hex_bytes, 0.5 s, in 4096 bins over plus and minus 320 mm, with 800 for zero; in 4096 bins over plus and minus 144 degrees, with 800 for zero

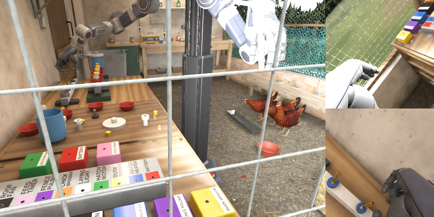R -534 244 1173, 0 100 0, -92 0 -40, 21, tips 16 22 107, 17 72 107, 6 44 73, -10 39 63, -22 40 56. L 275 111 624, 0 100 0, 11 0 99, 96, tips 15 12 123, 21 -106 124, 4 -106 125, -13 -107 122, -28 -104 102. Base. Camera 1221, -1 38 93, 100 2 0

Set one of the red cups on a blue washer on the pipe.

7FC8027F4800800800C9980780380080180380A80080080780180280E7FD7F980E800800800800800800000800800800800800800800800800800800800800800800800800800
